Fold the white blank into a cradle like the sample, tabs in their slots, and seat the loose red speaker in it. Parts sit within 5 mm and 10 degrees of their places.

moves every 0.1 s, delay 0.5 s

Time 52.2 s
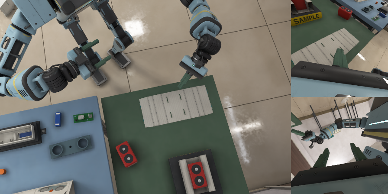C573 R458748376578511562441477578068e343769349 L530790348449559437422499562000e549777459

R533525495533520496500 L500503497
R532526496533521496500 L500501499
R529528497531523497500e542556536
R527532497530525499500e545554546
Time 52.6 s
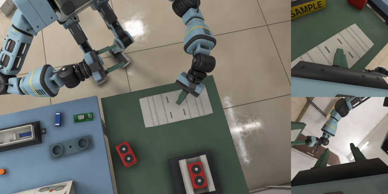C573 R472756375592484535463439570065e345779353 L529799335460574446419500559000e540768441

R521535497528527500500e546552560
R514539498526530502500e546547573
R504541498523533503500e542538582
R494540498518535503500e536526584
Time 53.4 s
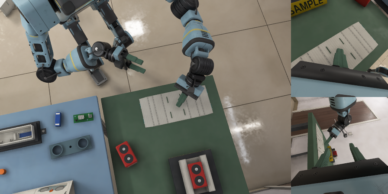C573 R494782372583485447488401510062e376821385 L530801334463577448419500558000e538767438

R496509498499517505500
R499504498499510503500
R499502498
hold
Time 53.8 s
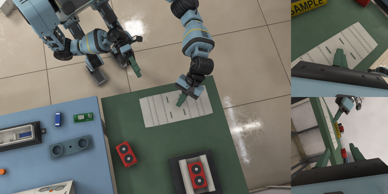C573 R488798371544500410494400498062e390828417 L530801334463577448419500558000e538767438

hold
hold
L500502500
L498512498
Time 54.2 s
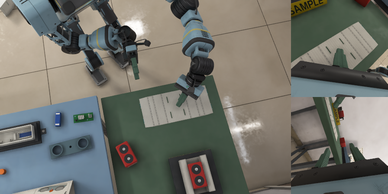C573 R486801370523500403500400500062e400826425 L530801334463577448419500558000e538767438

L497520497500501500500
L497517498
L499509500
L499509504
L497508509
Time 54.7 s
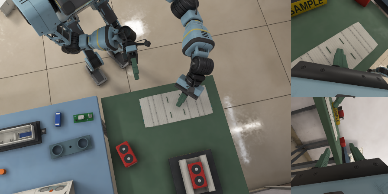C573 R486801370523500403500400500062e400826425 L530801334463577448419500558000e538767438

L496508518
L495508525
L494507529
L494507529
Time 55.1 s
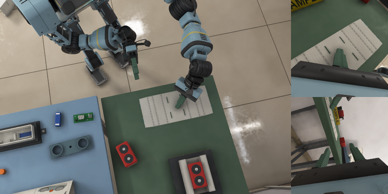C573 R486801370523500403500400500062e400826425 L529806333462576447419501559000e536769438

L494507528
L494507525
L496507518
L498507510
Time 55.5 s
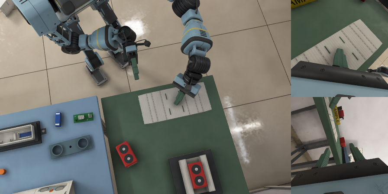C573 R486801370523500403500400500062e400826425 L527806339462575446419501558000e541773445

L499507505
hold
hold
R502503496500501500492
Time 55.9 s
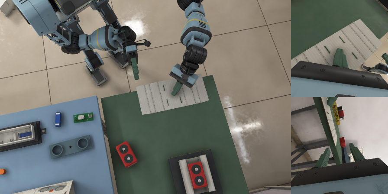C573 R486801370523500403500400500062e400826425 L525806349463576446419501558000e547776455

R504506490500501500477
R505508485
R505509482501500500477
R505508480
R506506481500500500493
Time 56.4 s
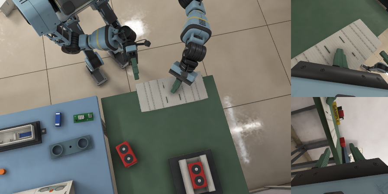C573 R486801370523500403500400500062e400826425 L525806351462576446419501559000e548777457

R504504486
R502501492
R501500496
hold
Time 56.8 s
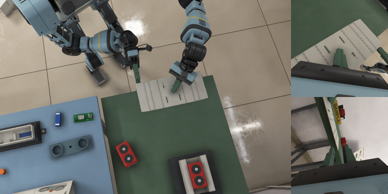C573 R488805365522500402500400500026e401826422 L525806351462576447419501559000e548777457

hold
R500500500500500500482
hold
hold
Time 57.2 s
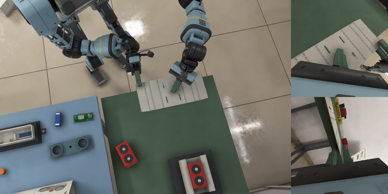C573 R489806358522500402500400500019e403826419 L525806351462576447419501559000e548777457

hold
hold
hold
R501497500499500507500
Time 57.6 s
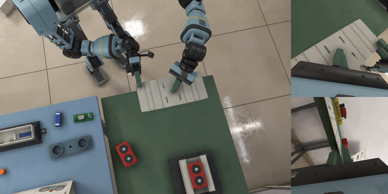C573 R490806358522500402500400500018e403826418 L525806351462576447419501559000e548777457

R501494500498500515500
R502489501495500527500
R504485501492500538500e508498495
R507482501491500544500e511497494
R509482501491500547500e513496495
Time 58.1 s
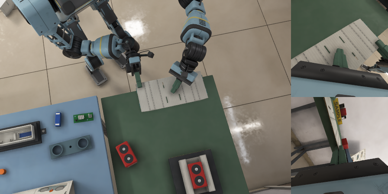C573 R490806358522500402500400500001e403826418 L525806351462576447419501559000e548777457

R511483502491500548500e515495495
R513485502491500548500
R514488502491500548500
R515490502491500548500
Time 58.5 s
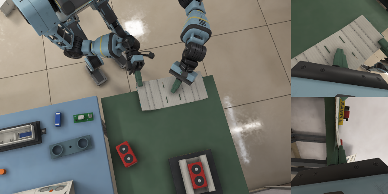C573 R490802358521500402537407508001e405825417 L524806352462576447419501559000e548777457

R516493503491500548500
R516494503491500548500
R516497503491500548500e514493489
R516498502491500548500e514491478
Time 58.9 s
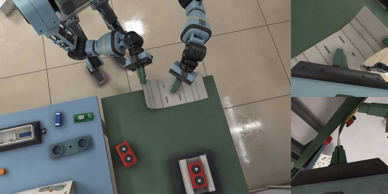C573 R494794359521499402587454519001e411823415 L524806352462576447419501559000e548777457

R516501502491500548500e513491480
R515503502491500548500
R513505501490500548500
R512507501490500549500
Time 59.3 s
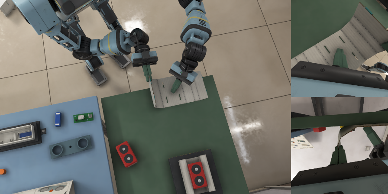C573 R501790361522499402595525521001e417820414 L524806352462576447419501559000e548777457

R510508501491500549500
R508508500491500548500
R506509500490499548500e504496491
R506509500490499548500e503496489
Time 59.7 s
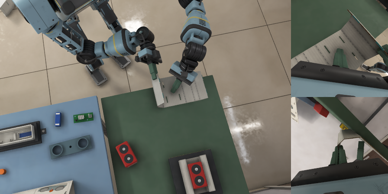C573 R508790363522499402555583512001e423817407 L524806352462576447419501559000e548777457

R505510500491500548500
R505509500491500548500
R505509500491499548500
R506509500491499546500
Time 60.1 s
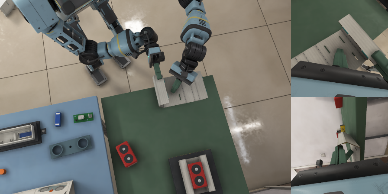C573 R512793363522500402487599497001e426815405 L524806352462576447419501559000e548777457

R506509500492500541500
R505507500494500532500
R503504499497500520500
R502502499499500511500
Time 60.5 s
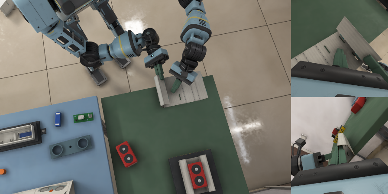C573 R514797364522500402426565483001e427813402 L524806352462576447419501559000e548777457

hold
hold
hold
R500502499
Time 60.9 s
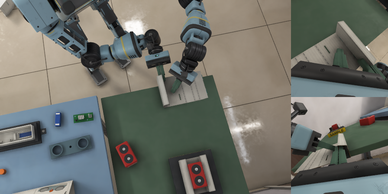C573 R516800364522499402403510478001e429812400 L524806352462576447419501559000e548777457

R500505499
R501507499
R501506499
R500504499
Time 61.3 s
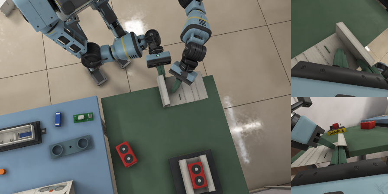C573 R516801364522499403403500478001e429811400 L524806352462576447419501559000e548777457

R499504498501500501500
R498504498
R496504498501500502500
R495504498
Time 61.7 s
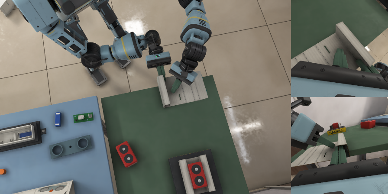C573 R516802364522499402402500478001e429812400 L524806352462576447419501559000e548777457

R496503498
R496502498501501501500
R496503498
R496503498501501501500
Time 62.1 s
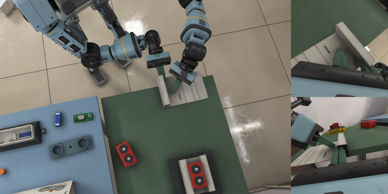C573 R516802364523499403403500477001e429812400 L524806352462576447419501559000e548777457

R496504498
R497505498
hold
L501507501
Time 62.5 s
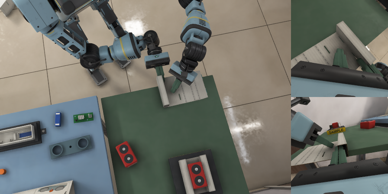C573 R515802364523500403403498477001e427813400 L524806352462576447419501559000e548777457

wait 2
R499503499501501501513
R500501500501500500500
R502498502
R501499503
R499500507500500500500
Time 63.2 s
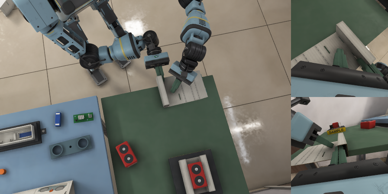C573 R515802364524500403403498476001e427813399 L524806352462576447419501559000e548777457

R498501512 L501506501
R497501518 L501500501
R495499522500499499500 L501493501502499502510
R496493517502494496500 L501487503503495511509
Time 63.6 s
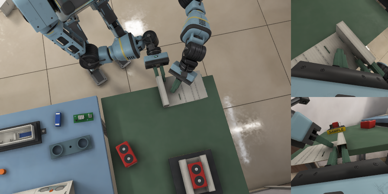C573 R515802364524501403403498476014e427813399 L524806352462576447419501559000e548777457

R497486509504488492500 L502484507504490522516
R497480503506483489500 L506485515506487531500
R498477501507479487495 L510484521507486536513
R498477496508478487500 L513485526508486538500
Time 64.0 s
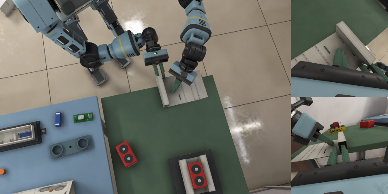C573 R514802369524501403403498476014e426814402 L524806352462576448419500559000e548777457

R499480490510478488500e472501469 L513488527509487538507
R502485483512480492500 L512491526509487539500
R505491477513482496492 L512493524509487539507
R508496475513485500500 L510494521509487540500
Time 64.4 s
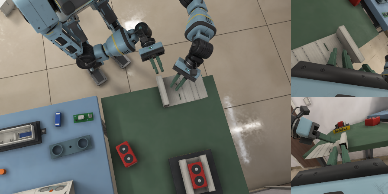C573 R512797374539503408408510461014e420817400 L525800355448566446416473548017e549778460

R509498474513488505500 L508495518509488540507
R509499476514491510500 L507498514509489540500
R509500478514493513500 L507499511509490540506
R508501480514495517500 L505500508509490541500
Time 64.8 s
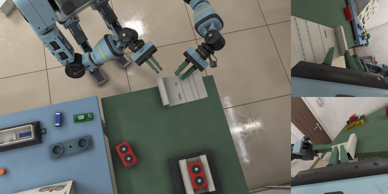C573 R512789370567507426428531438008e408818388 L531794366429538440439425525033e550786473

R507502481515496520500 L504501506508491541505
R507504483516497522500 L504502506508493542500
R506506486515498522500 L505502505508495541504
R503506490512499519500 L505501505508496541500
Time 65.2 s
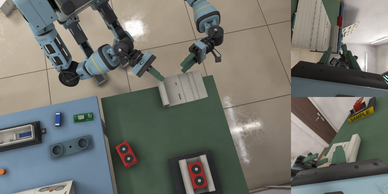C573 R515787360578525443438540433000e407812376 L535792374429504430489401505047e546796485

R501505494509500514500 L505502505508496541500
R501504496505500508500 L505503505508497542500
R501502498503500504500 L506503505507499542500
L507503506506500542500
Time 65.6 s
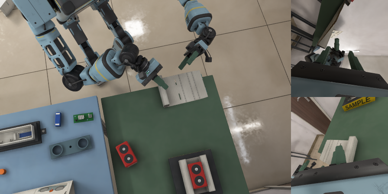C573 R519788351569557456431535437000e417801367 L537792378446474420549413495058e538806493

R500500500 L508504507506500542500
L509504508506501542500
L510504508506502542500
L510505508506502542500
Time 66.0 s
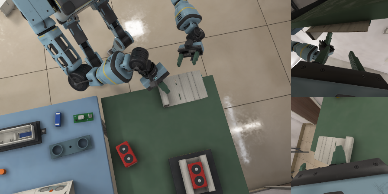C573 R520791348555576465425528441000e425792364 L540793380472459413591460490062e529814500

L510506508506502542500
L510508506506502542500
L509509505506502542500
L508509502507502540500
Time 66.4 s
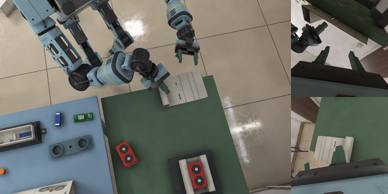C573 R520791347554577466424528441000e426792364 L543794383499458409597522489062e521818506

L506510500507502539500
L504509498506501532500
L502508497505500523500
L502505498503500513500
